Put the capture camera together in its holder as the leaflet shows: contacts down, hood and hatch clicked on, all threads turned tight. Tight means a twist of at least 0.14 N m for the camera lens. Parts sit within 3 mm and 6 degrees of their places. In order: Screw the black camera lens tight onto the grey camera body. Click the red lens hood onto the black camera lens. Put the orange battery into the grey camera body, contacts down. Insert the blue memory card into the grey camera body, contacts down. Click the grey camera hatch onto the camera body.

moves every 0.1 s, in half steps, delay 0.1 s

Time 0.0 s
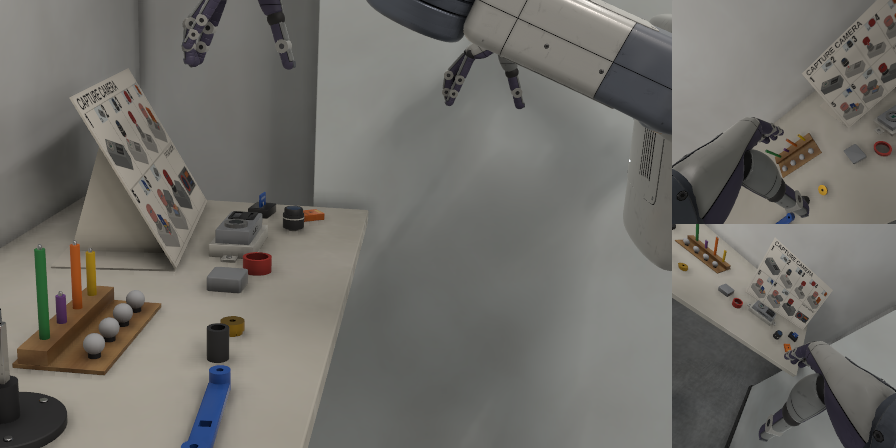C516 R560550620500600500401500513096t515488623i521606624m504606625r487607622l472604602e644557628 L466527526500600500599500487096t515512623i521394624m504394625r487393622l472396602e516500445

hold
B500500504
B500500514
B500500528
B500500541
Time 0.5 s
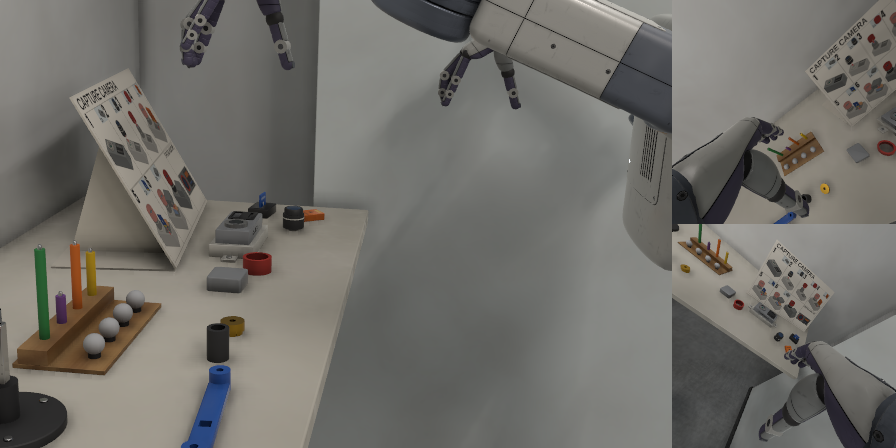C516 R557550619500600500401500510096t515488623i521606624m504606625r487607622l472604602e641557628 L466527522500600500599500490096t515512623i521394624m504394625r487393622l472396602e517500444

B500500553
B500500563
B500500570
B500500575
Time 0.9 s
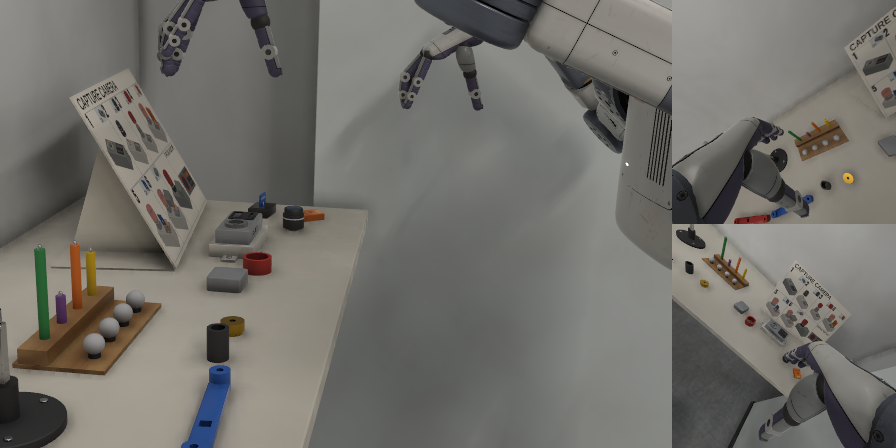C516 R538550607500600500400500494096t515488623i521606624m504606625r487607622l472604602e622556630 L464527496500600500600500506096t515512623i521394624m504394625r487393622l472396602e526500429

B500500576
B500500576
B500500572
B500500565
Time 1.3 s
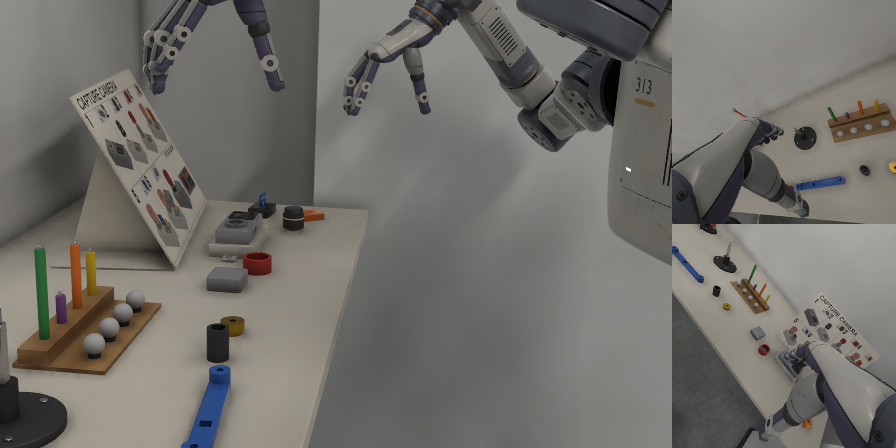C516 R513550583500600500405500470096t515488623i521606624m504606625r487607622l472604602e585556626 L468527457500600500595500531096t515512623i521394624m504394625r487393622l472396602e547500406

B500500555
B500500545
B500500532
B500500518
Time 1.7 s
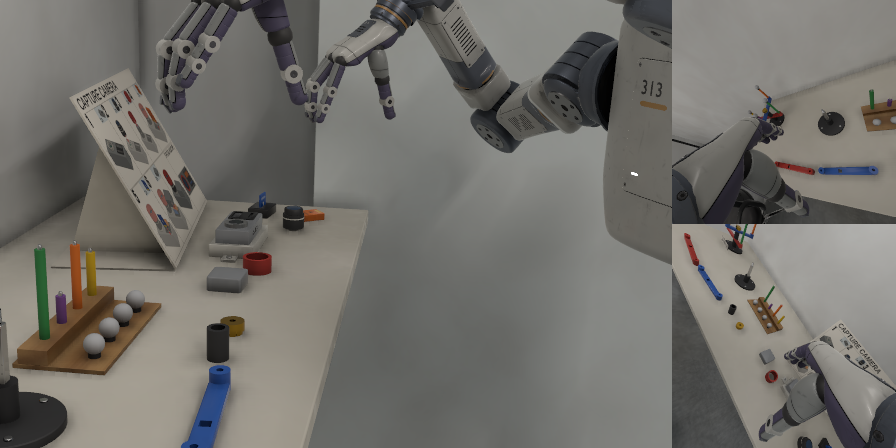C516 R502549567500600500410500457096t515488623i521606624m504606625r487607622l472604602e568556620 L475527437500600500590500543096t515512623i521394624m504394625r487393622l472396602e560500397

hold
hold
hold
hold
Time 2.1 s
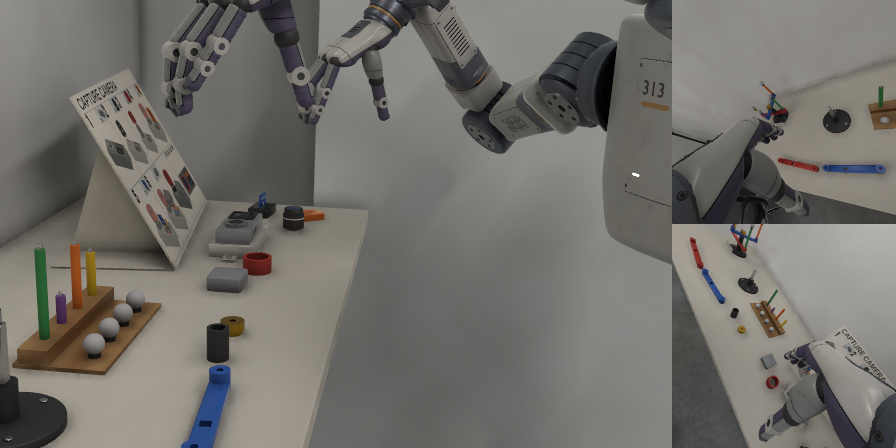C516 R501550567500600500410500456096t515488623i521606624m504606625r487607622l472604602e567557619 L476527436500600500590500544096t515512623i521394624m504394625r487393622l472396602e561500396

hold
hold
Ri499500500m500495500r500499500
Ri497500500m500471496r500482501l500495503
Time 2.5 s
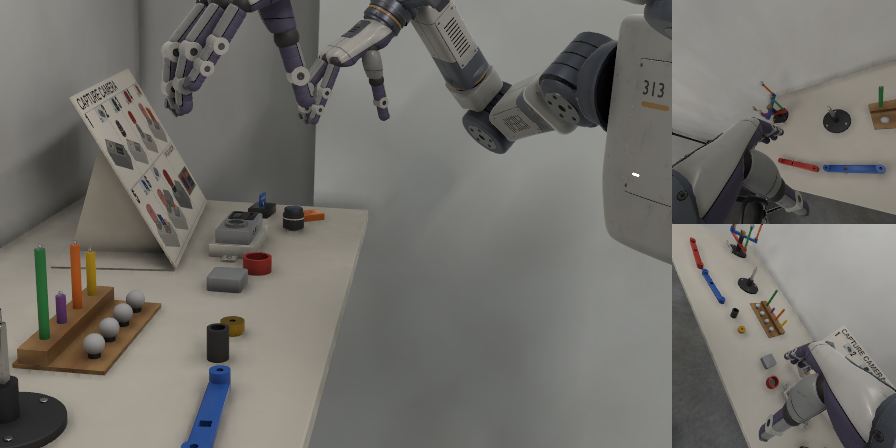C516 R501549566500600500410500456096t515488623i521606624m504606625r487607622l472604602e567557619 L476527436500600500590500544096t515512623i521394624m504394625r487393622l472396602e561500396

Ri495500500m501446477r501452490l503467506
Ri495500500m502447460r502437461l507440489
Rm502467455r502455449l507442460
Rm501489470r501481460l502469454
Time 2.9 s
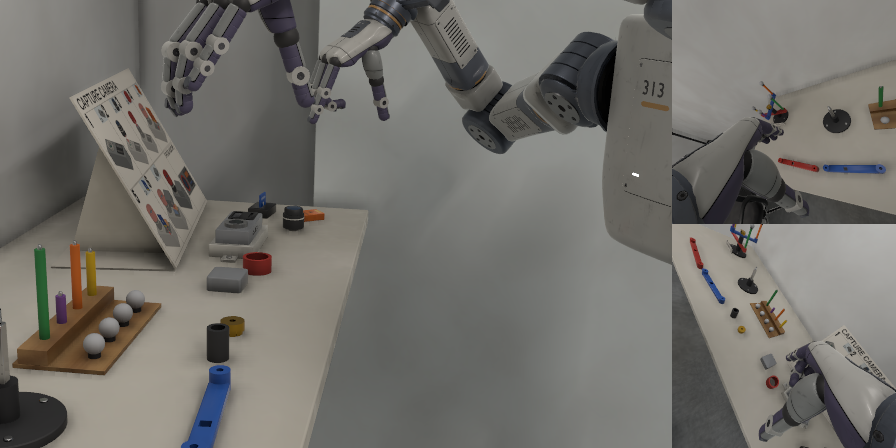C516 R501550566500600500410500456073t515488623i516605624m506546588r489542588l478545593e567557619 L476527436500600500590500544096t515512623i521394624m504394625r487393622l472396602e561500396

Rr501498479l501494468
Rl501501491
Rr501500495l501500498
Rr500500498l500500498
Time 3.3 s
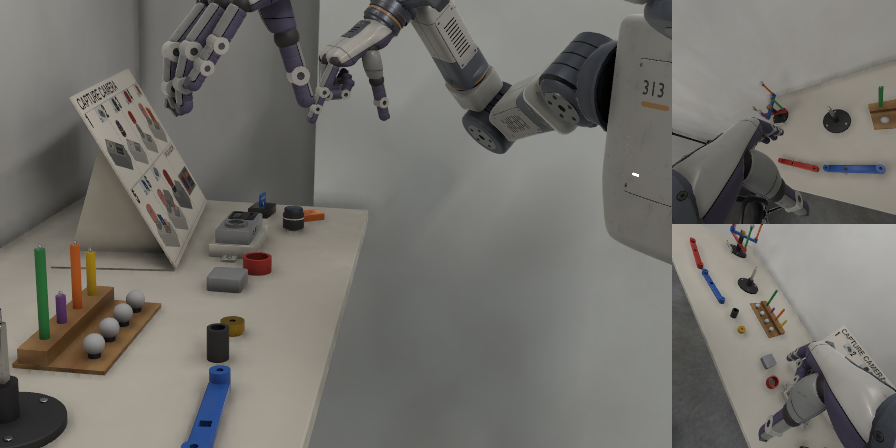C516 R501550566500600500410500456072t515488623i515605624m506544575r490540568l479539562e567557619 L476527436500600500590500544096t515512623i521394624m504394625r487393622l472396602e561500396

Rl500500498
Rl500500498
R498504504
R495510515500496500500
R489524533500492500500t500510502i500484502
R480538557500486500500t500512502i500483502
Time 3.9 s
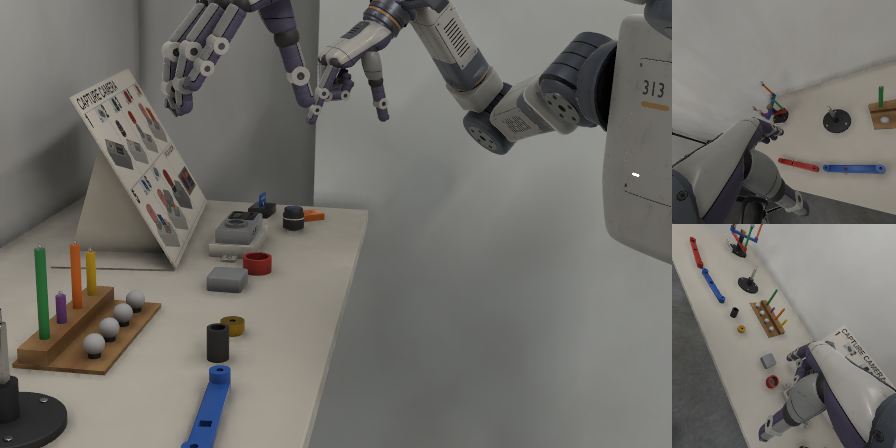C516 R501550567500600500411500455072t515488623i515605624m506544575r490540566l478539560e567557619 L476527436500600500590500544096t515512623i521394624m504394625r487393622l472396602e561500396

R473552576500482500500t500512501i500485501
R470562590500478500500t500510500i500489500
R468566597500476500500t500509500i500491500e532522494
R467568600500476500500t500510500i500496500e520512496
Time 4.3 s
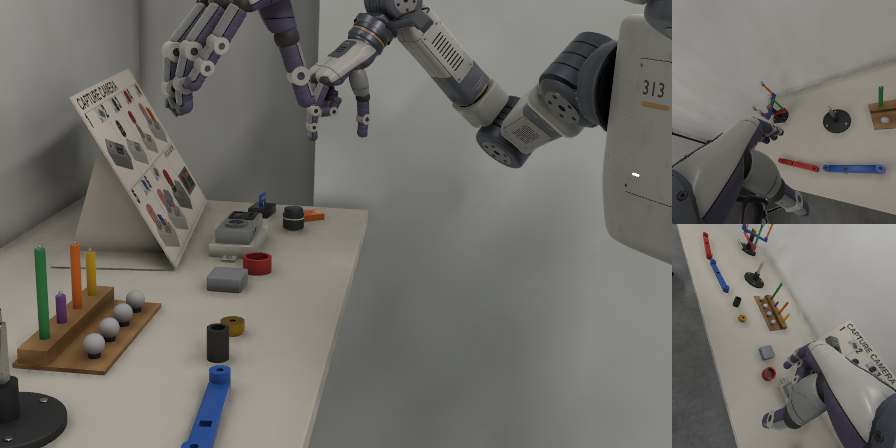C516 R496559581500600500416500445049t515502625i515587626m506544575r490540566l478539560e573563618 L476527436500600500590500544096t515512623i521394624m504394625r487393622l472396602e561500396

R466568598501476502500t500506500e509506498
R468568597501476502500t500509500i501489499m500500499r500500499l501500499e496504498
R466570598501476502500t500500499i500498500r500501500l501500500e486496502
R466568598501476502500t500502500r500500501e474488504
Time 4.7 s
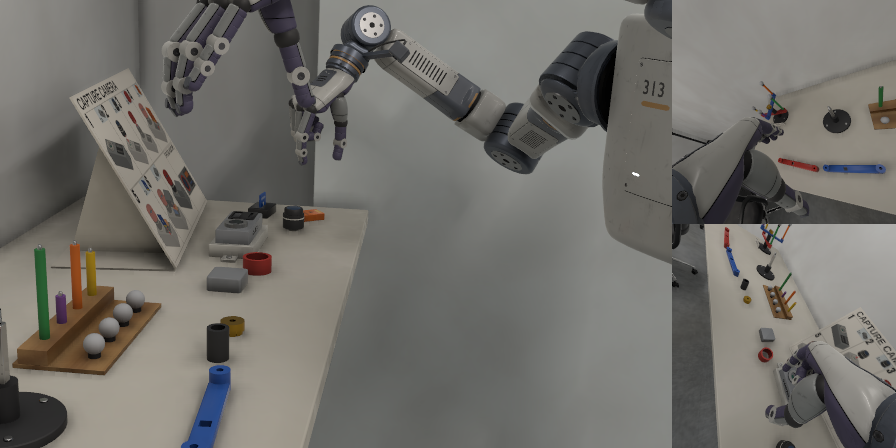C516 R490573600500600499426500433036t515511625i515580626m506544574r490540566l479539560e576565617 L476527436500600500590500544096t515512623i521394624m504394625r487393622l472396602e561500396

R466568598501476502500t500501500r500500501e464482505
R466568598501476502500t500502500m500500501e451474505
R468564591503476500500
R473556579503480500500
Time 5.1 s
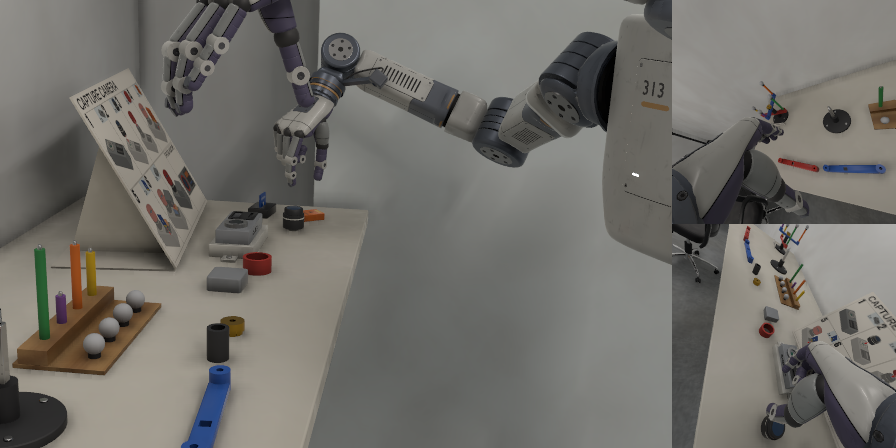C516 R484586619500600499438499422033t515513625i515580626m506544574r490540566l479539560e569562618 L476527436500600500590500544096t515512623i521394624m504394625r487393622l472396602e561500396

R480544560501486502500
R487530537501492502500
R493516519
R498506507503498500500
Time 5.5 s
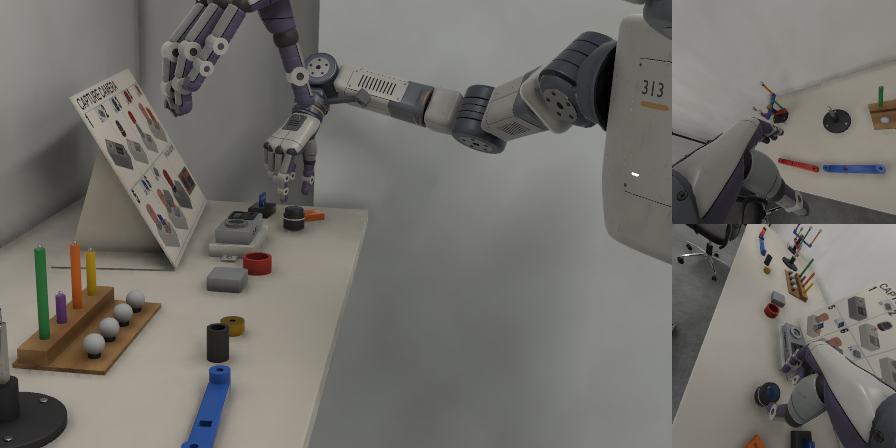C516 R480595631500600499447499415033t515514624i515580626m506544575r490540566l479539560e560557618 L476527436500600500590500544096t515512623i521394624m504394625r487393622l472396602e561500396

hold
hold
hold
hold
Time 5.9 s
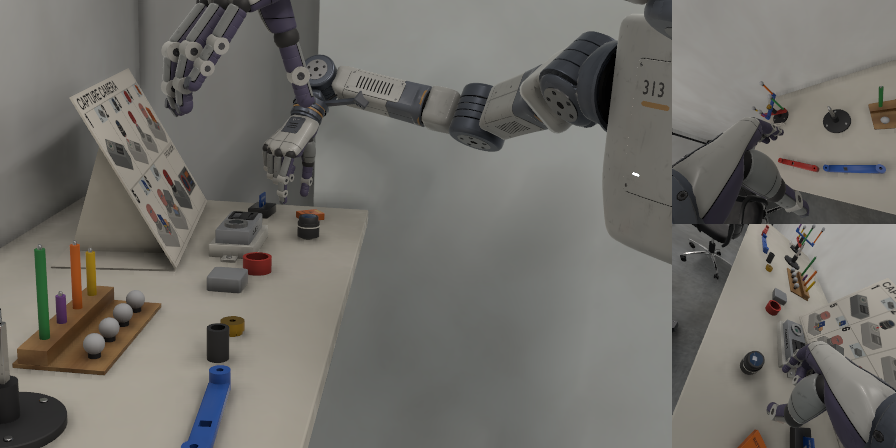C516 R479596632500600500447500415033t515514624i515580626m506544575r490540566l479539560e560557618 L476527436500600500590500544096t515512623i521394624m504394625r487393622l472396602e561500396

hold
R505500490500496500500
R511498480500494500500
R521498463500488500500
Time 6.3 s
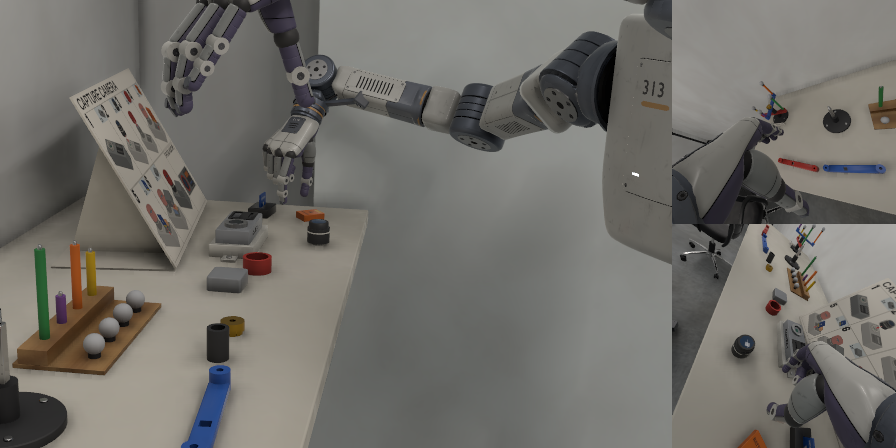C516 R480596632500600501448500415033t515514624i515580626m506544575r490540566l479539560e560557618 L476527436500600500590500544096t515512623i521394624m504394625r487393622l472396602e561500396

R527496452497484500500
R529498448497482500500e530516501
R526500454499484498500
R518502469500490500500
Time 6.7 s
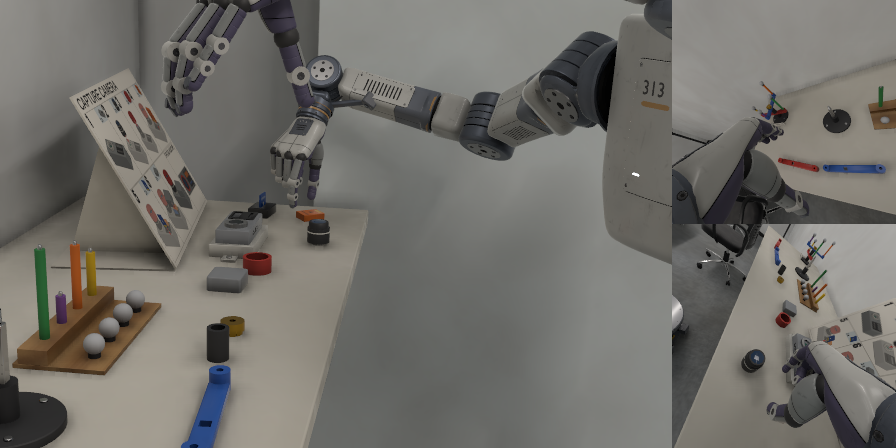C516 R484596624500600500456500410033t515514624i515580626m506544575r490540566l479539560e565561618 L476527436500600500590500544096t515512623i521394624m504394625r487393622l472396602e561500396

R510502484
R503502495500498500500
R500502500
hold
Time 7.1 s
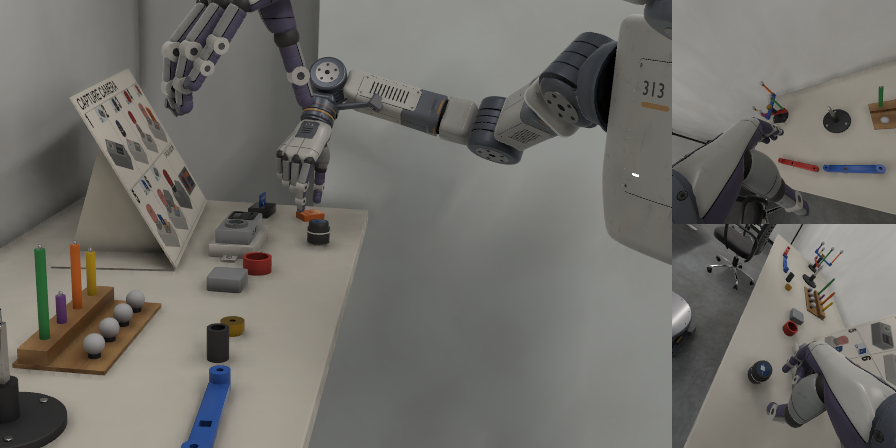C516 R487596619500600500461500408033t515514624i515580626m506544575r490540566l479539560e568562617 L476527436500600500590500544096t515512623i521394624m504394625r487393622l472396602e561500396

hold
hold
R506498489
R513498478
R521498466
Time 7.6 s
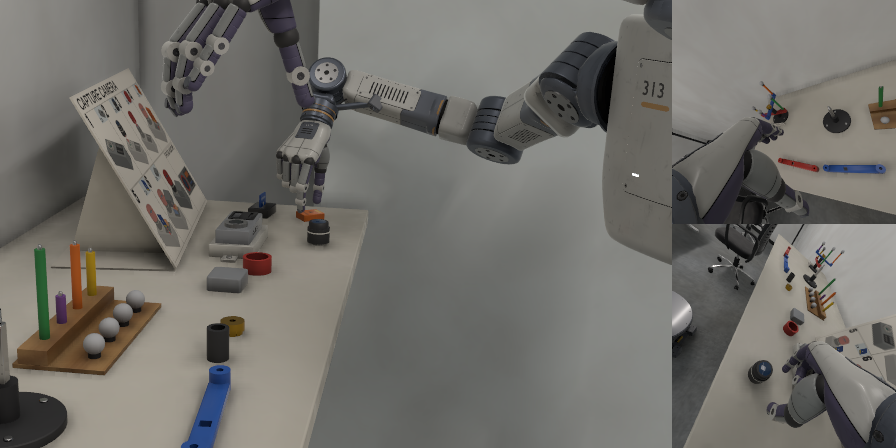C516 R487596619500600500461500408033t515514624i515580626m506544575r490540566l479539560e568562617 L476527436500600500590500544096t515512623i521394624m504394625r487393622l472396602e561500396

R524500463
R518500469
R511502480
hold
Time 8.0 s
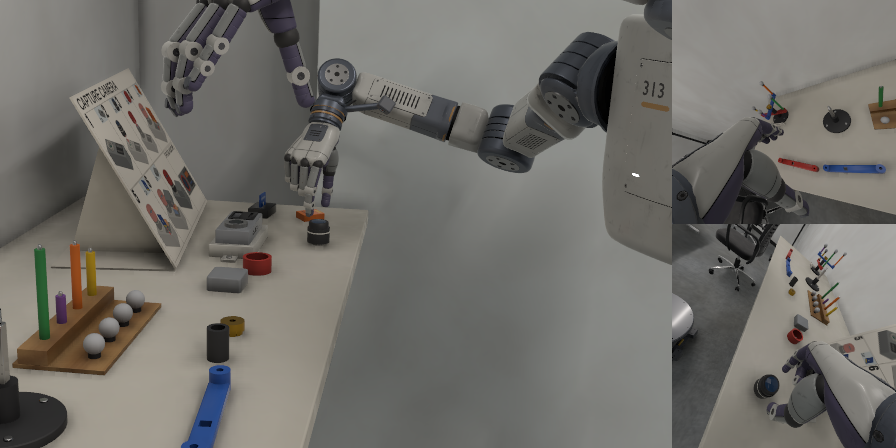C516 R491596612500600500461500408033t515514624i515580626m506544575r490540566l479539560e573565617 L476527436500600500590500544096t515512623i521394624m504394625r487393622l472396602e561500396

hold
R500500500
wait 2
R500508500
R500520500
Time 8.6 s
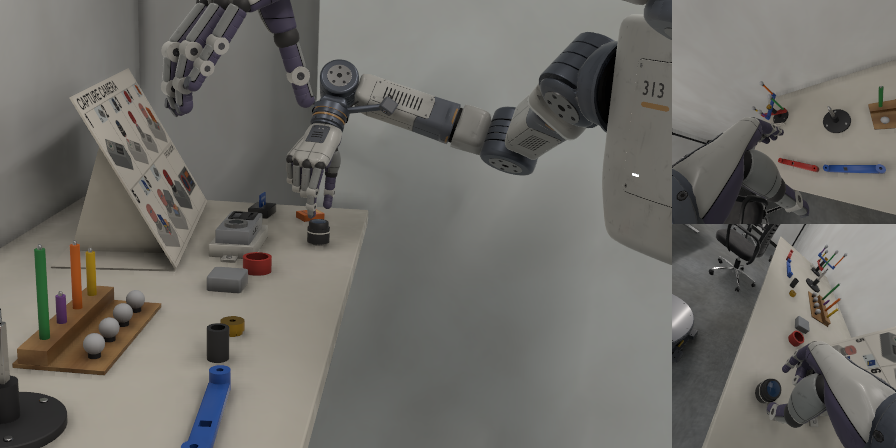C516 R491596611500600500461500408033t515514624i515580626m506544575r490540566l479539560e573566616 L476527436500600500590500544096t515512623i521394624m504394625r487393622l472396602e561500396

R500536500
R500546500t500505500i500495500
R500544500e506506498
R500532500i500495500
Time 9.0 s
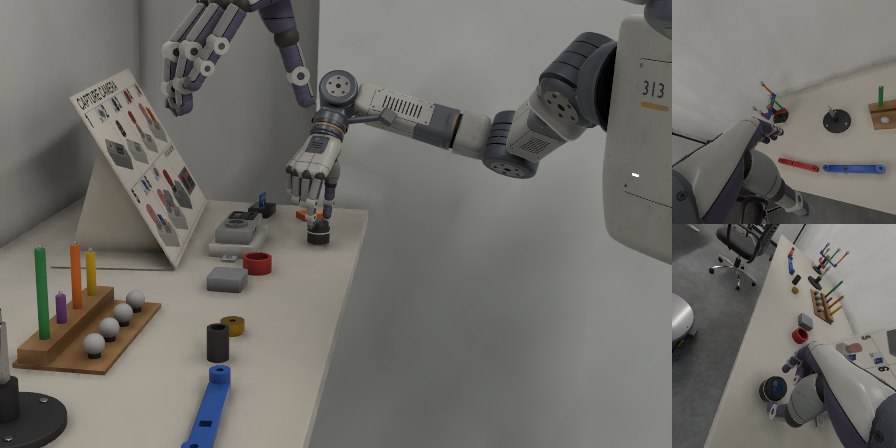C516 R491602611500600500461500408032t515515624i515579626m506544575r490540566l479539560e574568616 L476527436500600500590500544096t515512623i521394624m504394625r487393622l472396602e561500396

R500518500t500504500i500494500
R500508500t500504500i500494500
Rt500504500i500494500
Rt500504500i500499500
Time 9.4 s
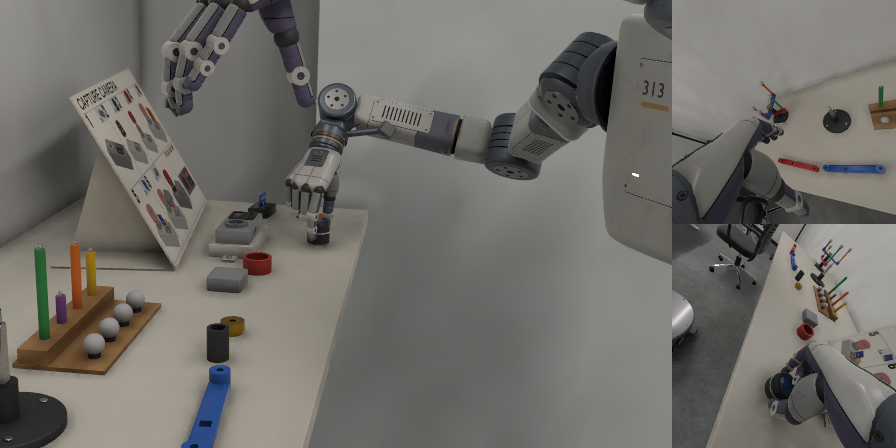C516 R491606611500600500461500408023t515520625i515572626m506544575r490540566l479539560e575568615 L476527436500600500590500544096t515512623i521394624m504394625r487393622l472396602e561500396

Rt500504499i500494499m500500499r500500499
Rt500512497i501486496m500500497r500500497l500500498
Rt501520495i502478494l500500497
R500496500t502521494i503478493m500500497r500500497
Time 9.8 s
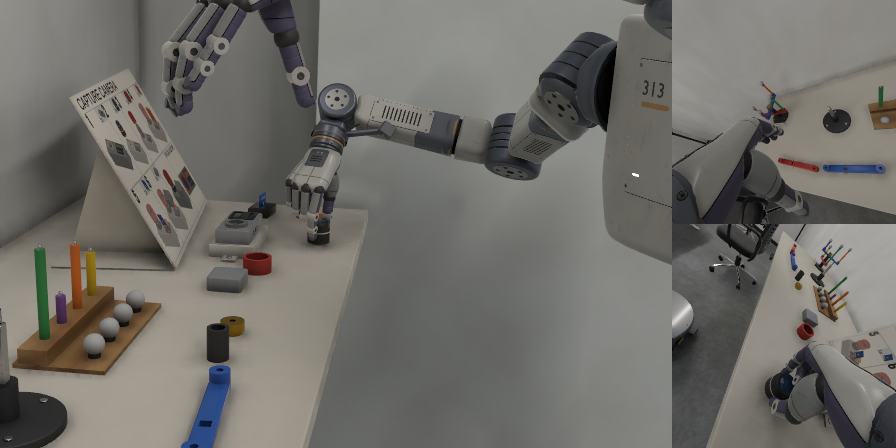C516 R491606611500600500461500408020t515521624i515570625m506544573r490540565l479539559e575568615 L476527436500600500590500544096t515512623i521394624m504394625r487393622l472396602e561500396

R500490500t502522494m500500497r500500497l501500497
R495478497500496500500i503479494m500500497r500500497
R483466493500488500500m500500497r500500497l501501498
R463458485500476500500m500500497r500500497l500500498
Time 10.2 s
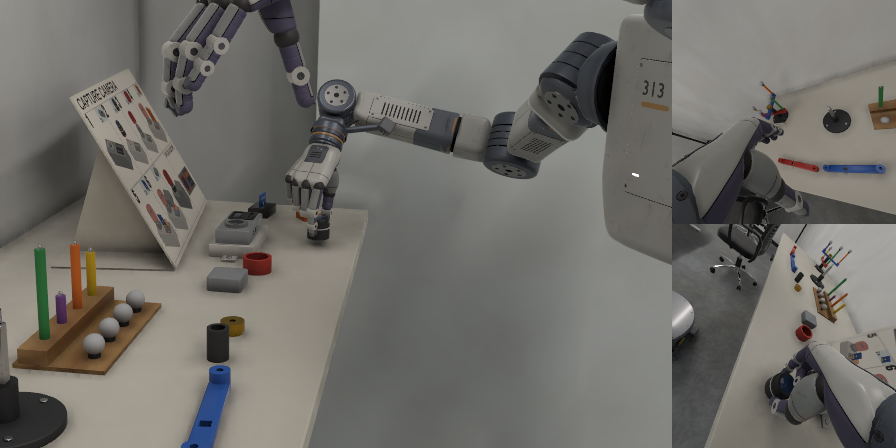C516 R491604611500600500463500407020t515522624i515570625m506544569r490540561l479539555e574568616 L476527436500600500590500544096t515512623i521394624m504394625r487393622l472396602e561500396

R441458475500460500500
R423462466500448500500m500500497r500501497l500500498
R415466460500442500500e375398497
R418472463500442500500m500500497l500501498e378364487
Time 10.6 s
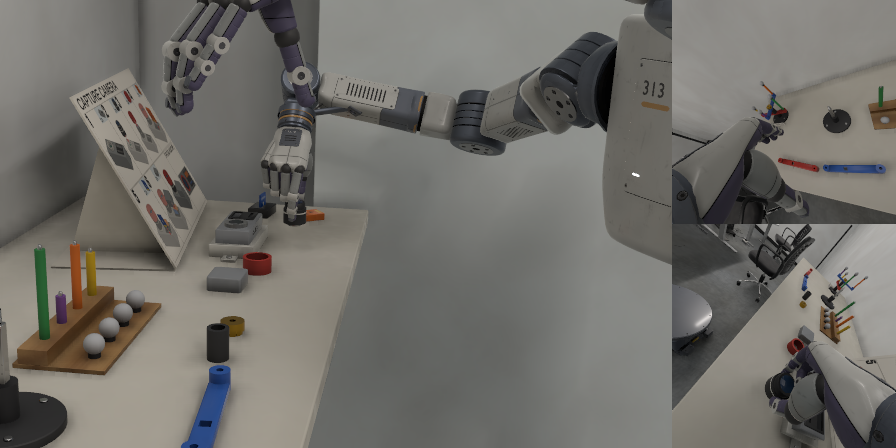C516 R479596606500600500490500401020t515522624i515570625m506544566r490540558l479539553e559559617 L476527436500600500590500544096t515512623i521394624m504394625r487393622l472396602e561500396

R430476471500450500500e383338472
R440478480500458500500m500501498r499501499l500501499e385338449
R445480482501462502500e389376427
R444490475500462500500
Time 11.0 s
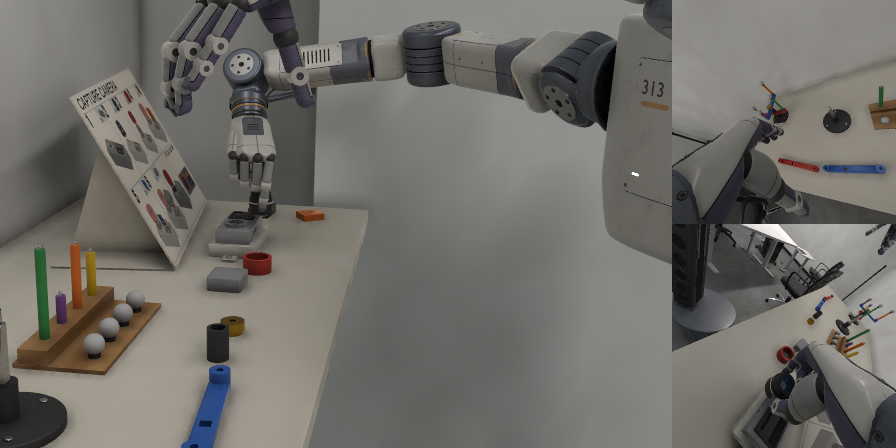C516 R466591601501600500521500402020t515522624i515570625m506544563r490541557l478540551e536530612 L476527436500600500590500544096t515512623i521394624m504394625r487393622l472396602e561500396

R445494471498464501500t501521495r500502499l500501499
R465500480498478501500
R484502490498488501500
R499502498
